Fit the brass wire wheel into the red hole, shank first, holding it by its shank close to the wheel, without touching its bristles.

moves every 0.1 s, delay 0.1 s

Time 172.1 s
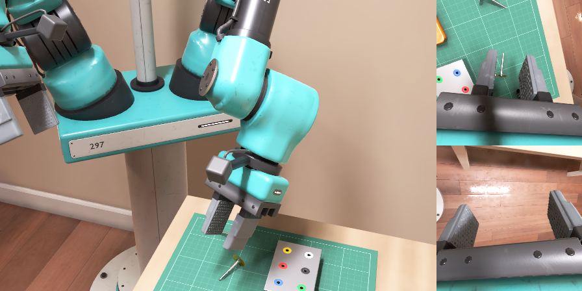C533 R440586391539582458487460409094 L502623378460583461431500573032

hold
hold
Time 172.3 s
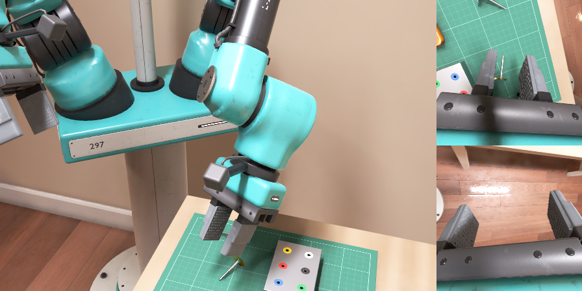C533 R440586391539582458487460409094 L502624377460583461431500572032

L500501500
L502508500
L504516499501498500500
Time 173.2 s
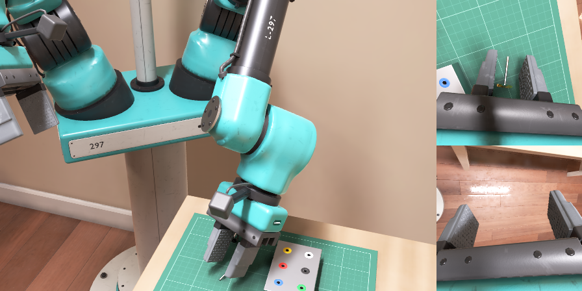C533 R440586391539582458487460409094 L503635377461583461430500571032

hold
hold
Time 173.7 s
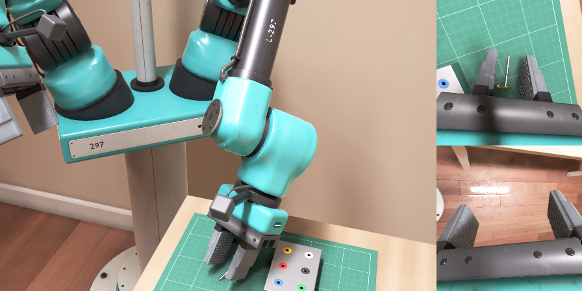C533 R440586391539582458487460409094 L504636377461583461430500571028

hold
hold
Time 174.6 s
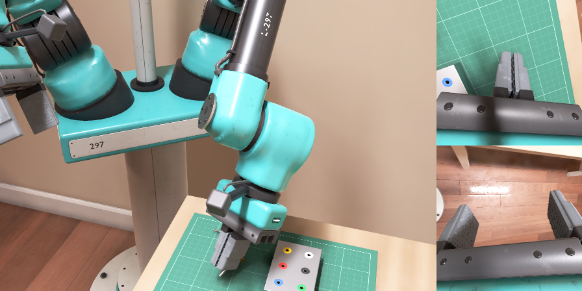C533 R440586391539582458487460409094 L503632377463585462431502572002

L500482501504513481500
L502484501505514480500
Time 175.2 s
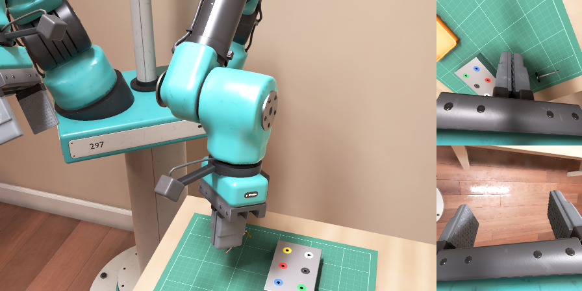C533 R440586391539582458487460409094 L505622377494597478460518590002

L513496500505514479500
L514497500505514478500
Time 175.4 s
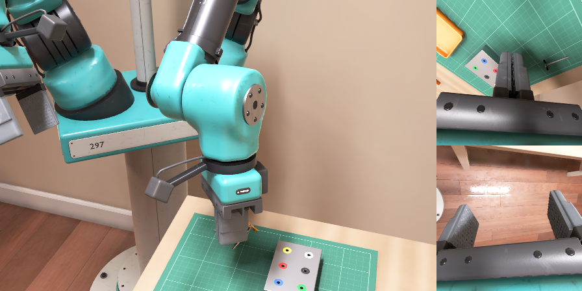C533 R440586391539582458487460409094 L507621377507598482473519594002

L516500500505514478500
L516503500505514479500
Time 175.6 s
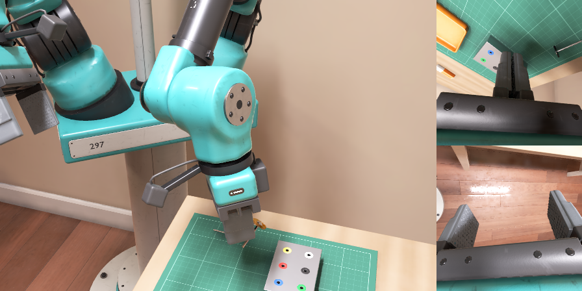C533 R440586391539582458487460409094 L510620377521596484486519597002

L517506501506514479500
L517508501506514479500
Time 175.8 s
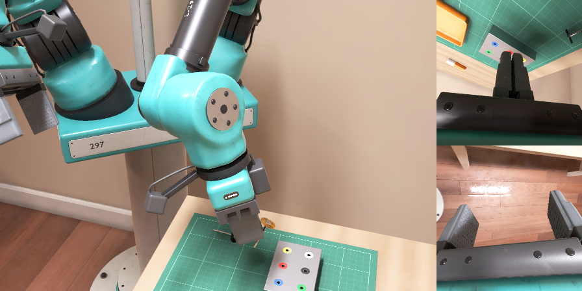C533 R440586391539582458487460409094 L513620377531594484496518598002

L516510500505514479500
L513512501504514480500
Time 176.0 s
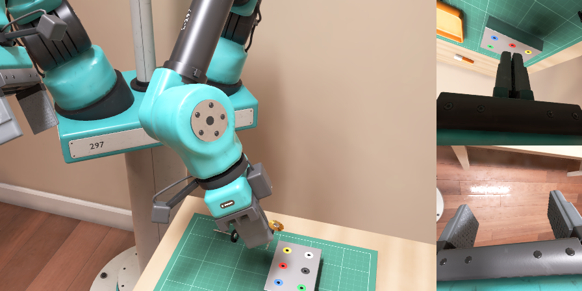C533 R440586391539582458487460409094 L518622377547587484512511599002

L509512501504511484500
L505510501503508489500
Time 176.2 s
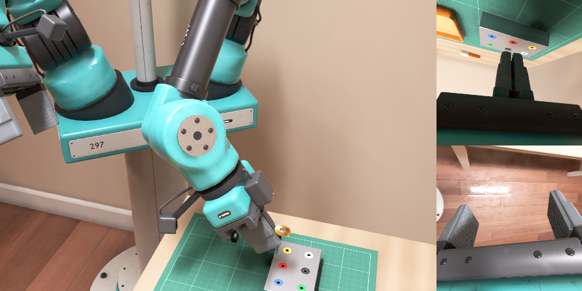C533 R440586391539582458487460409094 L520625377558579481524505597002

L502507501501504494500
L501504500
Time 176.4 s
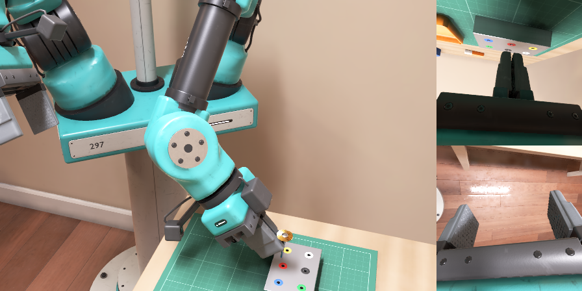C533 R440586391539582458487460409094 L522627378564574479530501595002

L501501500
hold
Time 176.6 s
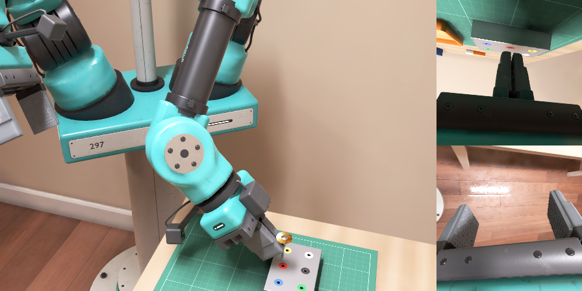C533 R440586391539582458487460409094 L522628378565573478531500595002

hold
hold
L501503500
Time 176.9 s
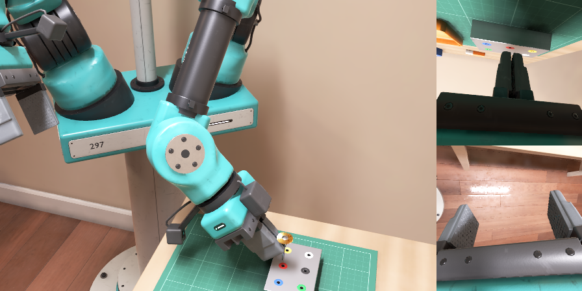C533 R440586391539582458487460409094 L522628378565573479531500595002

L501507500500499500500
L500507500
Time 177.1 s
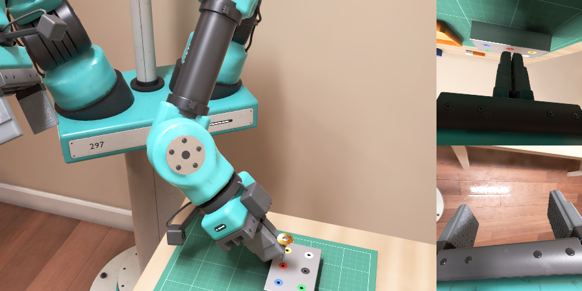C533 R440586391539582458487460409094 L522629378565573479531500595002

L500505500
L500504500
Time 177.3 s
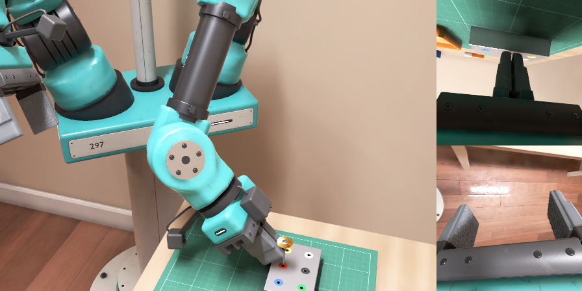C533 R440586391539582458487460409094 L522630378565573479530500595002

L500504500
L500503500
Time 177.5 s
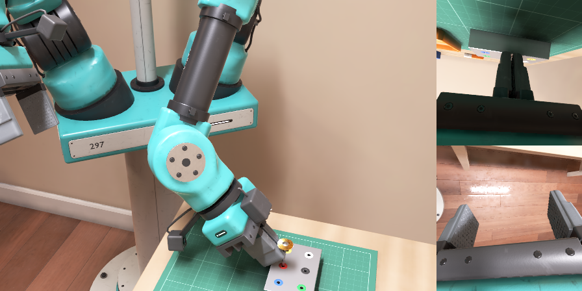C533 R440586391539582458487460409094 L522631378565573479530500595002

L500503500
hold
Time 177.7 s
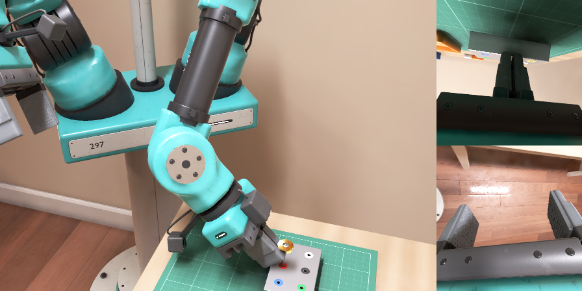C533 R440586391539582458487460409094 L522632378565573479530500595002

L500501500
hold
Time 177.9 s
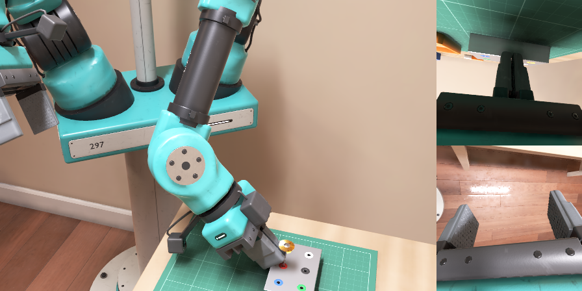C533 R440586391539582458487460409094 L522632378565573479530500595002

hold
L500501500500500500509
L500502500
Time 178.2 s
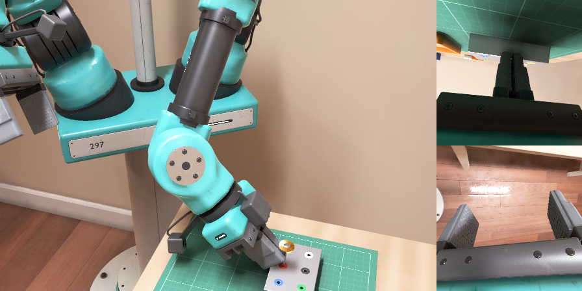C533 R440586391539582458487460409094 L522632378565573479530500595002

L500502500500500500509
hold
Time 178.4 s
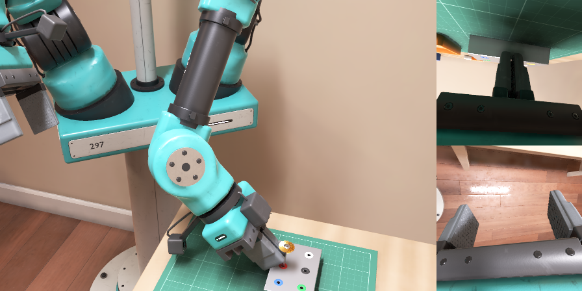C533 R440586391539582458487460409094 L522632378565573479530500595003

L500501500500500500509
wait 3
L494506501
L489510503500500501529
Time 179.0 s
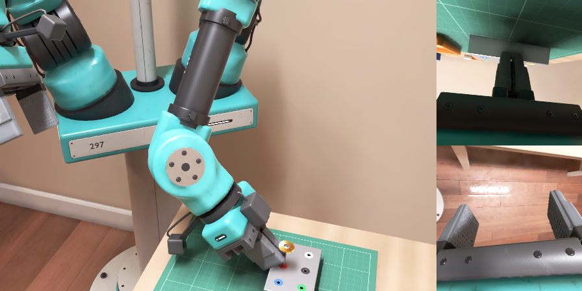C533 R440586391539582458487460409094 L522632378565573479530500595003

L486504504501500502500
L488491505501500505528
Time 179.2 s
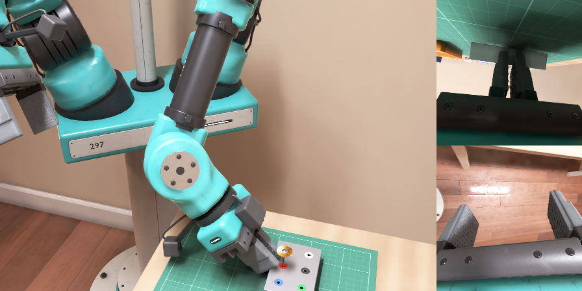C533 R440586391539582458487460409094 L520635378565573479530501595012

L490479508502500509500
L494470513504500513500
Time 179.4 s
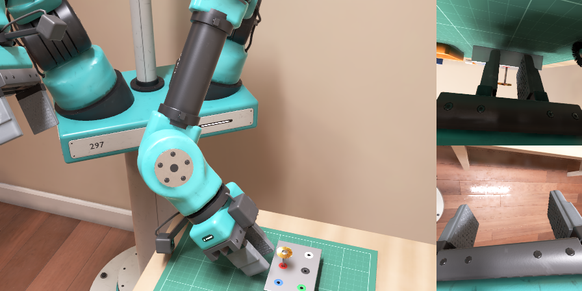C533 R440586391539582458487460409094 L517633379563575479530501595030

L499465519505500515500
L503463524505500515500
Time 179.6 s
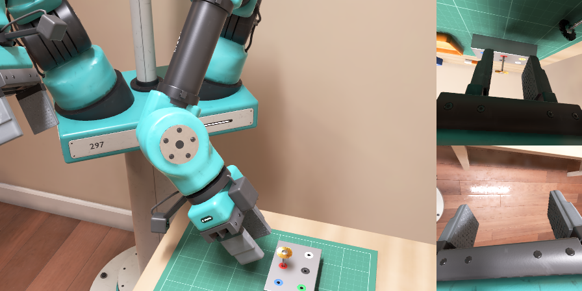C533 R440586391539582458487460409094 L516627382555581482530501595040

L505467524504500512500
L505476520503500508500
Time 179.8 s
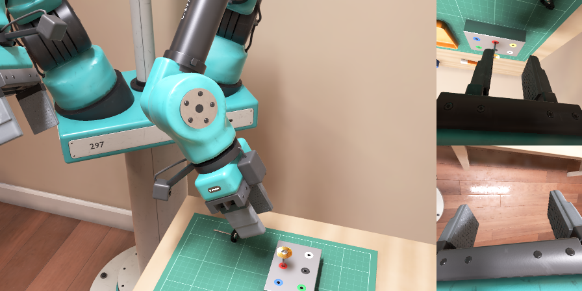C533 R440586391539582458487460409094 L516619387546587484530501595040

L503487512
L501495504501499501500
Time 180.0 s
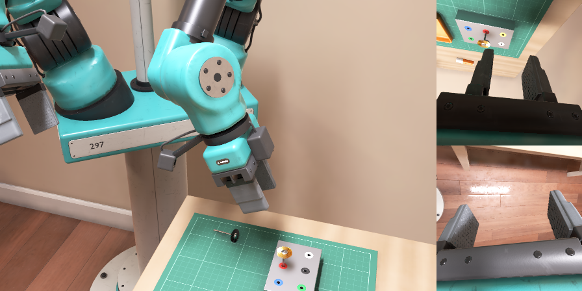C533 R440586391539582458487460409094 L517614392540591486530501595040

hold
L501501500500500500500
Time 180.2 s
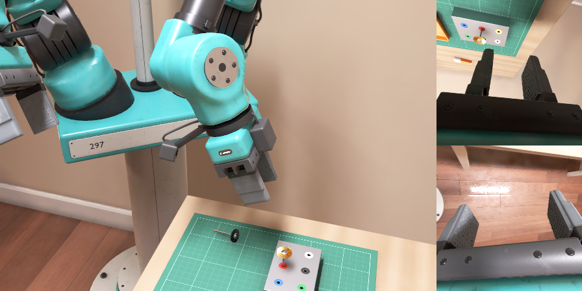C533 R440586391539582458487460409094 L518612393539591487530501595040

hold
L500500500
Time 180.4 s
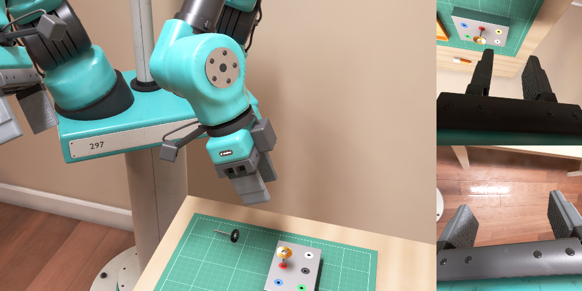C533 R440586391539582458487460409094 L518612393539591487530501595040

hold
hold
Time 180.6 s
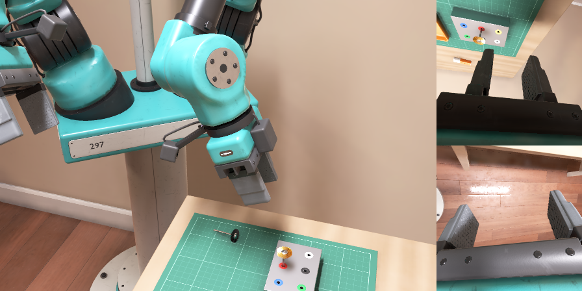C533 R440586391539582458487460409094 L518612393539591487530501595040

hold
hold
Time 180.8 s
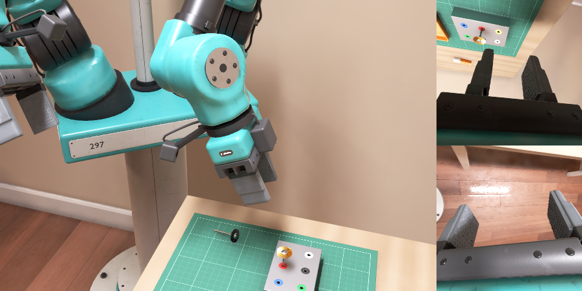C533 R440586391539582458487460409094 L518612393539591487530501595040

hold
hold
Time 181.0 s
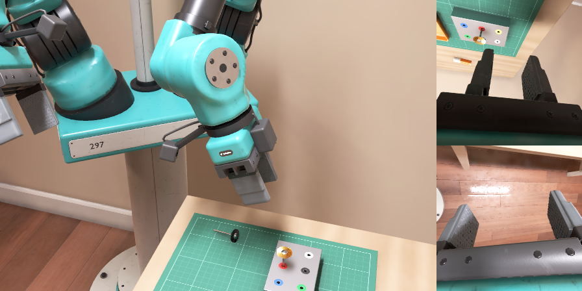C533 R440586391539582458487460409094 L518612393539591487530501595040

hold
hold
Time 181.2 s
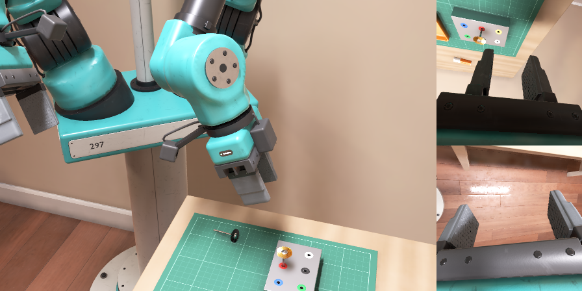C533 R440586391539582458487460409094 L518612393539591487530501595040

done
